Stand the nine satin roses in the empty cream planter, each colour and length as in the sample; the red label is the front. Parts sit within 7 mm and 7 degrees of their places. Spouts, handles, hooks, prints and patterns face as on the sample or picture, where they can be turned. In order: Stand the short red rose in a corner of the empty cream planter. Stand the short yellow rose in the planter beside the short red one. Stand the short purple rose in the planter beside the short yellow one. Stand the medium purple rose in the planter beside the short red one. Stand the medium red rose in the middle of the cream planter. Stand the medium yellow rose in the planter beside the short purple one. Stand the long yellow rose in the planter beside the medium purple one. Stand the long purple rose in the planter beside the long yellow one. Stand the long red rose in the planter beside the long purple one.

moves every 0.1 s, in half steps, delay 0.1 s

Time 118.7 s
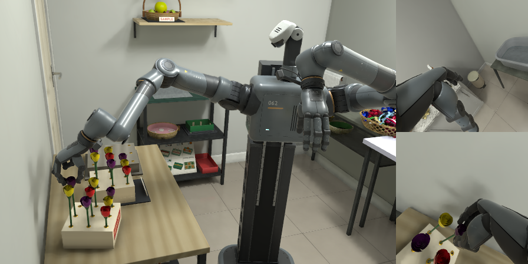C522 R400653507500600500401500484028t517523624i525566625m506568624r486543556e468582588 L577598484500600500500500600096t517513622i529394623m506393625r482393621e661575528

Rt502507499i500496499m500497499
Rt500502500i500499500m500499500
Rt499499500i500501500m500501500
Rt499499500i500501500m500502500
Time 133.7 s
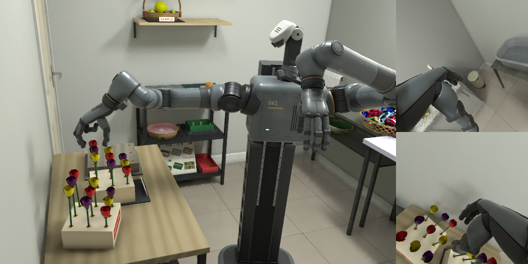C522 R417627522499600500401499483051t517513624i527580624m506581624r487540567e463614608 L578598484500600500500500600096t517513622i529394623m506393625r482393621e661575528

hold
hold
hold
hold
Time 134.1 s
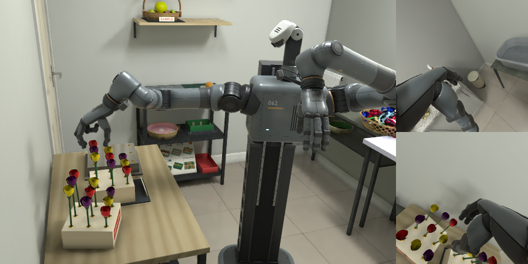C522 R418627522499600500401499483051t517513624i527580624m506581624r487540567e463614608 L577598484500600500500500600096t517513622i529394623m506393625r482393621e661575528

hold
hold
hold
hold
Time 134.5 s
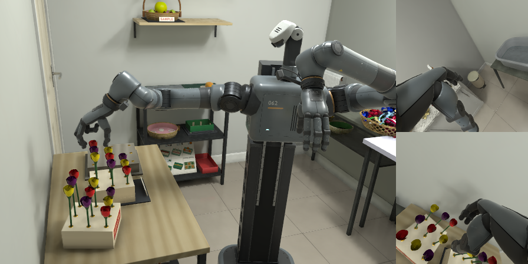C522 R418627522499600500401499483051t517513624i527580624m506581624r487540567e463614608 L577598484500600500500500600096t517513622i529394623m506393625r482393621e661575528

hold
hold
hold
hold
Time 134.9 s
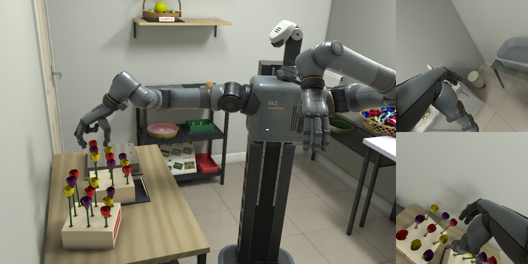C522 R418627522499600500401499483051t517513624i527580624m506581624r487540567e463614608 L577598484500600500500500600096t517513622i529394623m506393625r482393621e661575528

done
